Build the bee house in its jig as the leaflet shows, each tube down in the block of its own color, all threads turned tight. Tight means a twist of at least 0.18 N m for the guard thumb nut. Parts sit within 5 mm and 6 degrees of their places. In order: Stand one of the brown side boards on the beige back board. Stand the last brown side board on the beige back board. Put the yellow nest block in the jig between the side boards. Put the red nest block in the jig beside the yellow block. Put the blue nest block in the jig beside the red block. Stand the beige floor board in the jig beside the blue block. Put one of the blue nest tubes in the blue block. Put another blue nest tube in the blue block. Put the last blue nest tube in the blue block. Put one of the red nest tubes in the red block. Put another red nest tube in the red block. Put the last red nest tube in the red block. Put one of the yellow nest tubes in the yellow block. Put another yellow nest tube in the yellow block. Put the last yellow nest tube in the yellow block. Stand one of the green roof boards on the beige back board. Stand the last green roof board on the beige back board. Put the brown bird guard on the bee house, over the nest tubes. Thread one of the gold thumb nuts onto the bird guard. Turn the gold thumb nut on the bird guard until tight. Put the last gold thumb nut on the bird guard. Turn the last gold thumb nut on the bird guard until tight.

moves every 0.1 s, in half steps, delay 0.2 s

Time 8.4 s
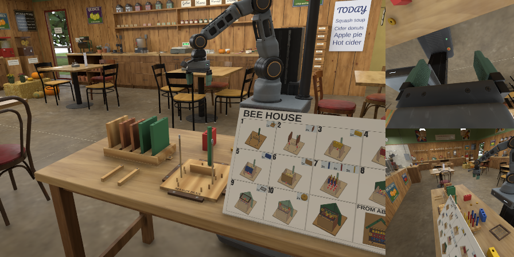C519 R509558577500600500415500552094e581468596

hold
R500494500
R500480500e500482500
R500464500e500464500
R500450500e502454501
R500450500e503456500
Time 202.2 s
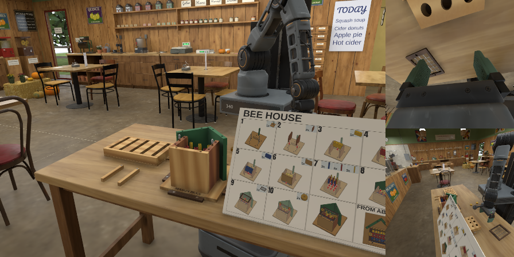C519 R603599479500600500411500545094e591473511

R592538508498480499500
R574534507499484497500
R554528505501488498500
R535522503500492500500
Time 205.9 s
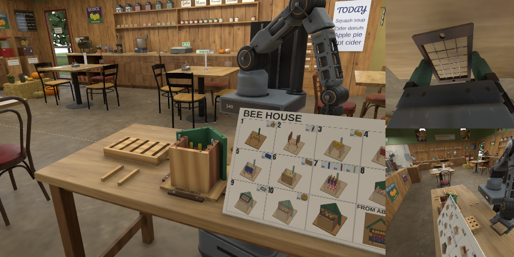C519 R624599481500600499403500523083e601473516

R406448489500470500500
R397462488500468500500
R390472487499468502500
R391478485501466503500
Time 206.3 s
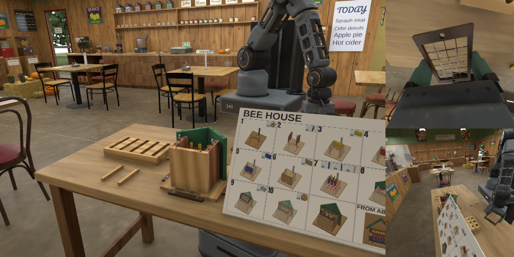C519 R609587479500600500400501507083e591466520

R391480483501466503500
R392480481499466502500
R391480478500466500500
R392480477500466500500
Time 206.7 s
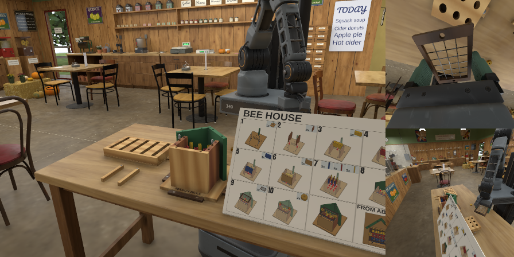C519 R583581476500600500402500480083e576461523

R392480472499466502500
R394480469499466502500
R394478464501464503500
R394480460501464503500
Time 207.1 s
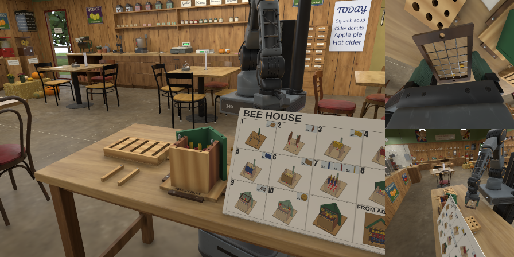C519 R564577472501600499409500460083e568460524

R396480456499466502500
R397480454500466500500
R398480453500466500500
R398480453499466502500
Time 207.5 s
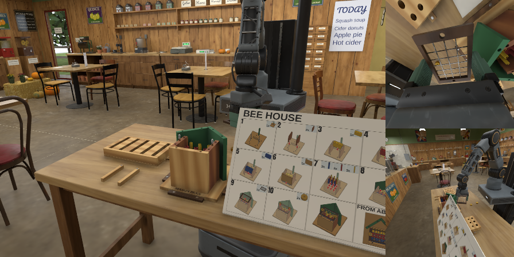C519 R540572463500600499423500436083e557464520

R400484454499466502500
R402488455499466502500
R411498458500470500500
R425506463500474500500
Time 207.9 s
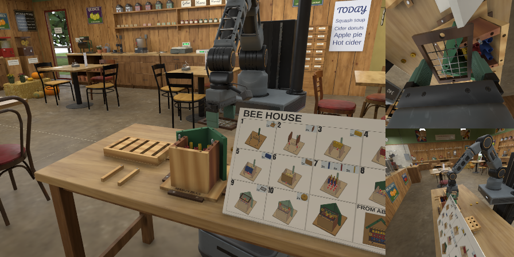C519 R521568455500600499439500421083e550469517

R444518473499482502500
R464526482499488502500
R483526490
R493520496500496500500
